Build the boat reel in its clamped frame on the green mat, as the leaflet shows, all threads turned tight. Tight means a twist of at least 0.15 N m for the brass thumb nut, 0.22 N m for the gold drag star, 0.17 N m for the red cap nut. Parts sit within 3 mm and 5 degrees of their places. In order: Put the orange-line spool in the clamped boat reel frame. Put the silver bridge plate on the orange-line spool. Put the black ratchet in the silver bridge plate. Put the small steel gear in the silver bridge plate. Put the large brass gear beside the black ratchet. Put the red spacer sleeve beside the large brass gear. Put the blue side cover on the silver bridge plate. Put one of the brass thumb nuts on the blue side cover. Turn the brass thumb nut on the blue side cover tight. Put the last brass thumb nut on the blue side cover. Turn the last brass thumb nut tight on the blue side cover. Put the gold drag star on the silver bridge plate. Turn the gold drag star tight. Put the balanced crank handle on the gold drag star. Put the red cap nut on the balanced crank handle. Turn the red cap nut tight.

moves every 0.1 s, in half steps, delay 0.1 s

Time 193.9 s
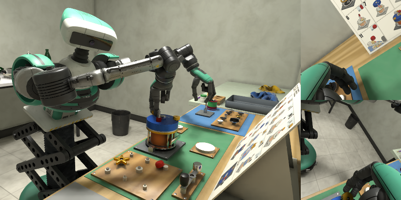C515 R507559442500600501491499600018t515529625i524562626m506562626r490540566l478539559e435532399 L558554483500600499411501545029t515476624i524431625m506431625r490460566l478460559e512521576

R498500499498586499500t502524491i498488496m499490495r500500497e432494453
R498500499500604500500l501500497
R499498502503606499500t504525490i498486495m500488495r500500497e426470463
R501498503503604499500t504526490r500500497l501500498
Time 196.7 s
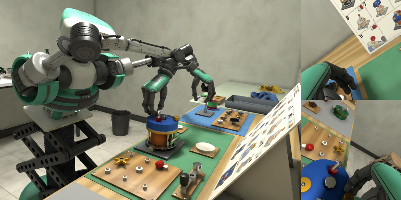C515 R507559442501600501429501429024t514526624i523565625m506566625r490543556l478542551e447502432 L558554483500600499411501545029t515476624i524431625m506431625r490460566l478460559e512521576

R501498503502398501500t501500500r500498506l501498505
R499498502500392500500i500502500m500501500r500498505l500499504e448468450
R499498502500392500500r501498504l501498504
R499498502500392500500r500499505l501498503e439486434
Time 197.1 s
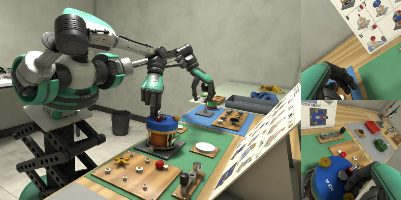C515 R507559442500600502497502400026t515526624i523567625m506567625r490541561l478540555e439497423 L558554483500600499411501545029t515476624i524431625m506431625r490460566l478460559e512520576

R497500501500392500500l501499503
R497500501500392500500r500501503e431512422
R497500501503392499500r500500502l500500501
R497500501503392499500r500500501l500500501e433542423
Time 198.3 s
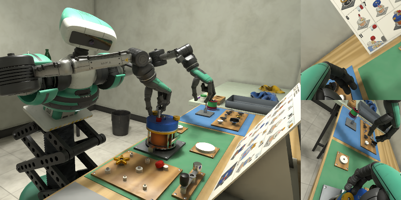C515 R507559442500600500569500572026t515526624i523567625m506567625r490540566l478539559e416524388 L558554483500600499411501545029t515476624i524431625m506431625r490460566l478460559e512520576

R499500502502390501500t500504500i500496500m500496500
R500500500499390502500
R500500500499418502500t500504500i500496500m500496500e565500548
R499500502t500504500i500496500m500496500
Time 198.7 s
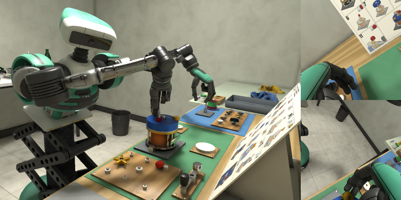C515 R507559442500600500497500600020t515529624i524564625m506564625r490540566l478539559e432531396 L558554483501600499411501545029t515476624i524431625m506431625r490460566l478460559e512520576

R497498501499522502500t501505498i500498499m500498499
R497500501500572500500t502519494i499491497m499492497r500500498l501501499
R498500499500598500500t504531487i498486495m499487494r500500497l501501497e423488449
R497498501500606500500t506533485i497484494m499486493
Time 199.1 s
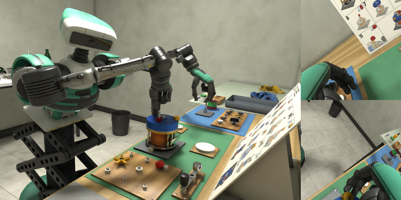C515 R507559442500600500523500597015t513532623i524562625m506562624r490540565l479539558e430531395 L558554483500600499411501545029t515476624i524431625m506431625r490460566l478460559e512521576

R499498504500606500500t508532486i497483494m500484493r500500497
R500498504501604498500t510532486r500500497l500500498e446458484
R501498503501602498500t511530487i497485495l500500498
R501498503500602500500t513527489i497489496m498487494r500500497l500501498e481444506
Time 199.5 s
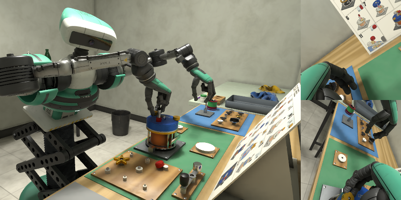C515 R507559442499600500585500553013t508533623i525559624m508562625r490540561l479540555e416524388 L558554483500600499411501545029t515476624i524431625m506431625r490460566l478460559e512520576

R501498503502602501500t514521492i497493497m498490495l500501498
R502498501500604500500t515516495i497496498m498492497r500501497l500501498e522442532
R502498501500608500500t515514496m499493497l500501498
R503498503499610502500t514512497r500501498l500501498e557444558
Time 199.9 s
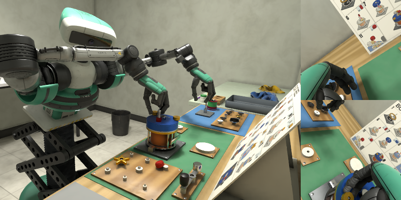C515 R507559442500600502598501479013t508533623i524561625m506560624r490541558l478541553e415513391 L558554483500600499411501545029t515476624i524431625m506431625r490460566l478460559e512520576

R502498505497608501500t514514496i498492498r500501498
R503498503497608501500t511519493i499491497m500494497e572464575
R502498501499608502500t507524491i499490497m500490496r500501499
R499498497499608504500t500521492m500488495r500502499e567488577
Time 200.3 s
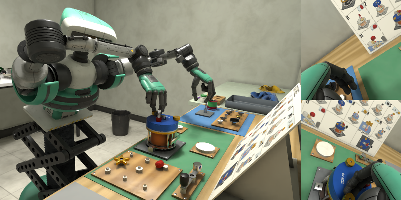C515 R507559442501600502553502415011t523535623i523559624m505562625r490542556l478542551e428503404 L558554484500600499411501545029t515476624i524431625m506431625r490460566l478460559e512520576

R496498499499608504500t495515495m500486494
R491498501499606504500t493512495i499495498m500488495e553496576
R489500502499606504500t493511495i499493497m500487495e541486582
R492498505499606502500t493506498i499495499m499489496e538500570
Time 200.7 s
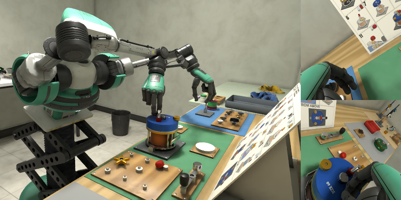C515 R508559441501600501476501403000t525548619i523554623m506560624r490543556l478542551e441502420 L558554483500600499411501545029t515476624i524431625m506431625r490460566l478460559e512520576

R493500508501592503500t494503500i499496499m499491497r499500500e531510554
R493502508501558503500t493495503i500501500m499496498r499500503l501499502e516504536
R494502511502528501500t491483505i501507501m500503500r500498507l501498505e508502518
Rt490478505i501510501m500507500r500498506e503500508
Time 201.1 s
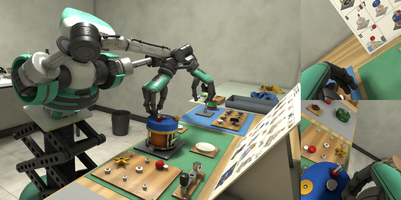C515 R507559440501600500427500431000t526549619i523558625m506560625r490543557l478541552e447502432 L558554483500600499411501545029t515476624i524431625m506431625r490460566l478460559e512520575

Rt488475506m500508501l500499504
Rt487472506m500505501r500500502
Rt485470505r500500502l500500502
R500508517503480503500t483468505r500500502e501506492
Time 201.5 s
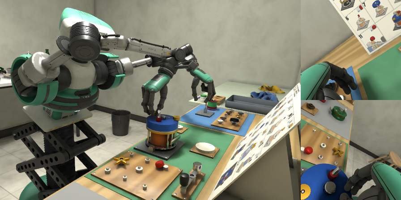C515 R507558440501600500425501434011t525541620i524567625m506568626r490541563l478539557e447501433 L558554483501600499411501545029t515476624i524431625m506431625r490460566l478460559e512521575

R499510519503438503500t482476501r500500502l500500502e489502468
R499502513504404500500t499502500e468482454
R498500506503392499500t505512500r500499501e453472448
R499500502503390499500t508514500r500499501l501500501
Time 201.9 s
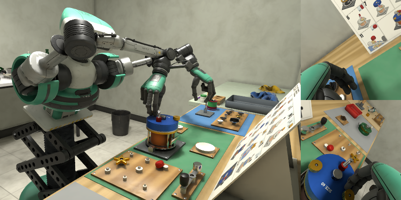C515 R507559443500600502468502405039t509515625i524568626m506568626r490541565l478539559e444500427 L558554484501600499411501545029t515476624i524431625m506431625r490460566l478460559e512520576

R502500501502390501500m500499499
R501500498501392498500
R498500499501392498500
R496500499500392500500t500501500e432524421
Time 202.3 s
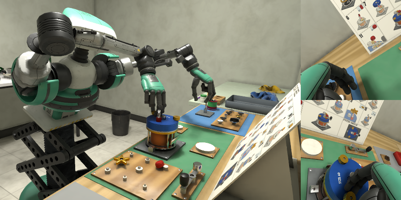C515 R507560443500600502548502412027t515526625i524567625m506567625r490540566l479539560e432498413 L558554483500600499411501545029t515476624i524431625m506431625r490460566l478460559e512520576

R497498497500392500500
R499498497501392498500e435544430
R499500497503394499500
R497500497502398501500
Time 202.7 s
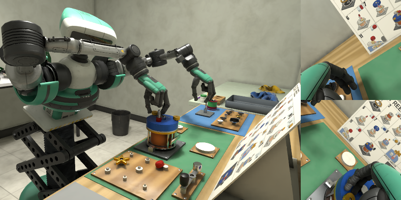C515 R507559443500600501597501475026t515526625i524567625m506567625r490540566l479539560e418505397 L558554483501600499411501545029t515476624i524431625m506431625r490460566l478460559e512520576

R500500496502400501500
R501500498502400501500
R501500498502396501500e525588484
R499500497502392501500
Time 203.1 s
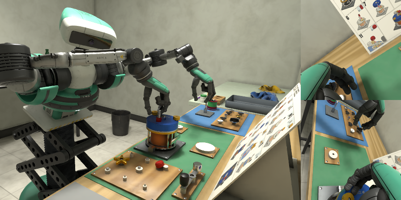C515 R507559442500600500587500549026t515526625i524567625m506567625r490540566l479539560e413518389 L558554483501600499411501545029t515476624i524431625m506431625r490460566l478460559e512520576

R499504497502390501500
R500498500502390501500t500504500i500497500m500498501
R499500502499390502500t500506500i500495500m500496501
R499500502499398502500i500495500m500496500e580504558
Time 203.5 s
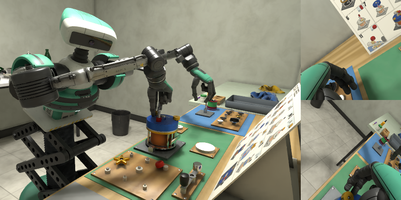C515 R507559442500600500524500597023t515528625i524566626m506566625r490540566l479539560e426531392 L558554483501600499411501545029t515476624i524431625m506431625r490460566l478460559e512521576

R499500502501440503500t500501500i500499500m500499500
R499498502499494502500t501510497i499496499m500496498r500500499l500500499
R497500501499548502500t502521492i498491496m500491496r500500497l500500497
R497500501500586500500t503528488i498487495m500488494e433492451
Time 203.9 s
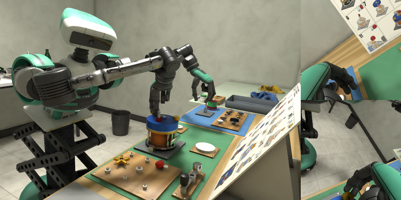C515 R507559442500600500496500600017t515531625i523563625m506563625r490540565l479539559e435532399 L558554483500600499411501545029t515476624i524431625m506431625r490460566l478460559e512520576

R499498502500604500500t504527489i498487495r500500497
R499498502500606500500t508530487i498486495m499487494r500500497l501501498
R501498503501606498500t510531486i497486495m498484493l501501498e435466473
R501498503501604498500t513529487i497487495m499485493r500500497l501501498
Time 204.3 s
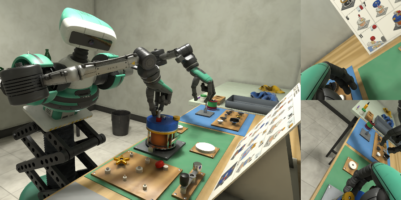C515 R506560442499600500565501576013t508534623i524560624m506562624r490540561l479540556e421529389 L558554483500600499411501545029t515476624i524431625m506431625r490460566l478460559e512520576

R501496503500602500500t515527489m500488495l500500498e468446499
R500496504502602501500t517522491i498489496m500492496r500501497l500500498
R498496510500604500500t517519493i498490496m500496498l500500498
R497496514500606500500t510514495i499492497r500501498l500501498e533442536
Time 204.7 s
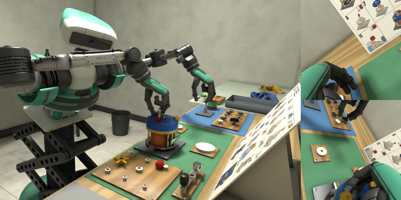C515 R507560441499600502600501509006t506538621i524561625m506555622r490541558l479540553e414519388 L558554483500600499411501545029t515476624i524431625m506431625r490460566l478460559e512521576

R499496515500606500500t510514496i498490497m500498500r500501498e555442553
R500496517499606502500t511512497i499491498l500501499e569448565
R501496515499608502500t513509498m500498500r499501499l500501499e574458571
R501498515499608504500t513505500i499494498m500498500r499501499e579470579
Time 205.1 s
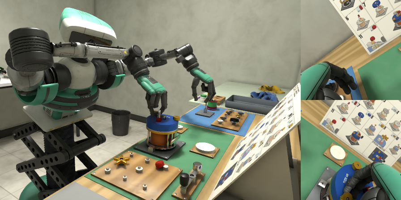C515 R507560441500600503576502435000t502544619i524559625m506556623r490542556l478541552e422508397 L558554483501600499411501545029t515476624i524431625m506431625r490460566l478460559e512520575

R502498518499606504500t513499502i499496499m500500501e578484581
R504500519499606504500t513493505i499498500m500501501e570484586
R502502518499606504500t512488506i499499500r500501500e560484589
R502504516500606504500t512485508i499499500m501500500r500500502l501499501e553486591
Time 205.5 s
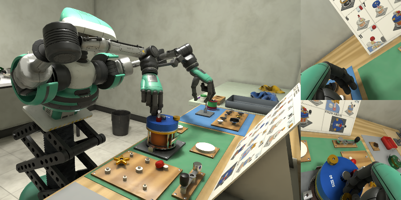C515 R506559441501600502506502400000t504553616i524560625m506559625r490542556l478542551e437503413 L558554483501600499411501545029t515476624i524431625m506431625r490460566l478460559e512520576

R505506515500606504500t511483508r500499503l501499502e548500582
R507506515501604503500t508483508i500498500m500499500r500499502e544512570
R508506514501576503500t507481508i500499500m499500500r500500502l500500502e532510555
R508508514501542503500t506477508i500502499m499503499r500500502l500500503e515506534
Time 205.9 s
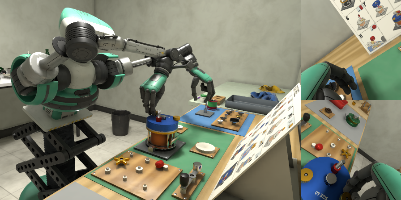C515 R506559442501600501435502424000t505555616i524562626m507561626r490542558l478541553e446502428 L557554483501600499411501545029t515476624i524431625m506431625r490460566l478460559e512520576

R506508511502518501500t506473508i499505499m500505499r500499506l501498505e509506516
R507508509t506471509l500499503e503502508
Rt507466510i499504500m500503500r500499504
Rt508466509i500501500r500500502l500500502
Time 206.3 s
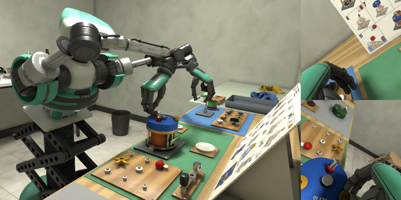C515 R506558443501600501426502432005t507546617i524567625m507566625r490541564l478540557e447502433 L558554483501600499411501545029t515476624i524431625m506431625r490460566l478460559e512520576

R504510501501496503500t512473504r500500502
R503506497502462501500t504497500i501499500m500501500e498506478
R507506494502420501500t500507499
R506506496502396501500t497511499l501499501
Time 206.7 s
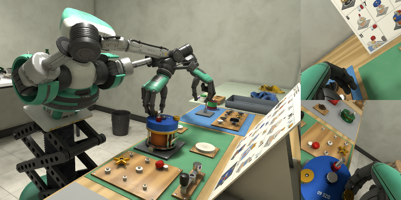C515 R507560443500600501441501420036t518517625i523567625m506567625r490541566l478540559e447502431 L558554484501600499411501545029t515476624i524431625m506431625r490460566l478460559e512520576

R503506499502388501500
R501504503502388501500
R499502504502388501500
R497502503502388501500
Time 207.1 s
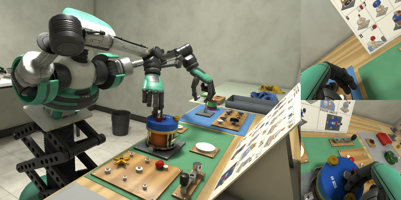C515 R508560442500600501518501402027t515525624i524567625m506568625r490541566l479539560e437498419 L558554483501600499411501545029t515476624i524431625m506431625r490460566l478460559e512520576

R497502503502390501500i500502501
R497500503502390501500e431528422
R498500499500388500500
R496500499500390500500m500501501
